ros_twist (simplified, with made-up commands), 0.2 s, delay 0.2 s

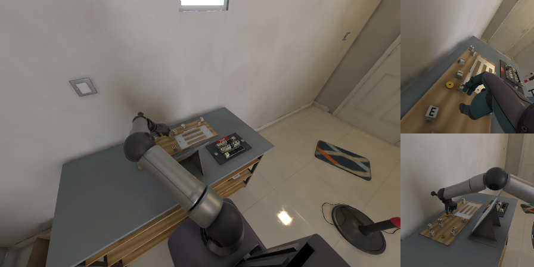R 733 -5 840, 17 0 -98, 6 -100 1, 26, tips 15 26 124, 24 68 126, 7 67 125, -10 41 66, -22 39 59. Base. Head -31 44. Camera 14 113 1517, 61 -37 -70, -51 -86 0

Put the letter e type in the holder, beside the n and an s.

twist: {linear: {x: 0.026, y: 0.036, z: -0.008}, angular: {x: 0.01, y: -0.02, z: 0.14}}
gripper: {position: 0.027}
thumb: {thumb_x: 0.000, thumb_y: 0.000, thumb_z: 0.000}
index: {index_x: 0.000, index_y: 0.000, index_z: 0.000}
middle: {middle_x: 0.000, middle_y: 0.000, middle_z: 0.000}
ring: {ring_x: 0.000, ring_y: 0.000, ring_z: 0.000}
little: {little_x: 0.000, little_y: 0.000, little_z: 0.000}
cmd_vel: {linear: {x: 0.000, y: 0.000}, angular: {z: 0.00}}
head: {pan: 0.00, tilt: 0.00}
